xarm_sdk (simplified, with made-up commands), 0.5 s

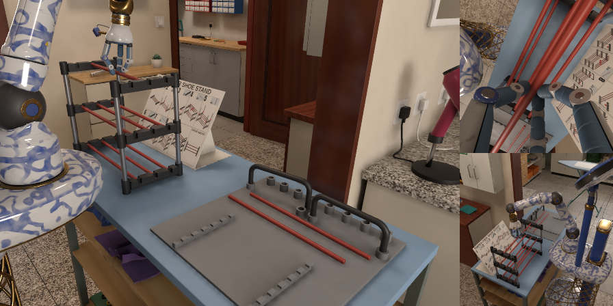R 418 255 1141, -16 0 -99, 99 -1 -16, 7, tips 0 -17 147, 8 5 143, -4 5 145. Base. Camera -97 -881 1366, 61 68 -40, 75 -66 2
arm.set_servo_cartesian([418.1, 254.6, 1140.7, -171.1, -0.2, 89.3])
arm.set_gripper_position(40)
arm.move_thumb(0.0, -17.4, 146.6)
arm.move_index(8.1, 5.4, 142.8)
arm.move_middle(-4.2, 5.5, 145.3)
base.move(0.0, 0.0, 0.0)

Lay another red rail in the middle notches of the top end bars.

arm.set_servo_cartesian([418.1, 254.6, 1140.4, -171.1, -0.2, 89.2])
arm.set_gripper_position(112)
arm.move_thumb(0.0, -24.5, 146.0)
arm.move_index(14.5, 9.4, 143.1)
arm.move_middle(-12.2, 9.4, 145.5)
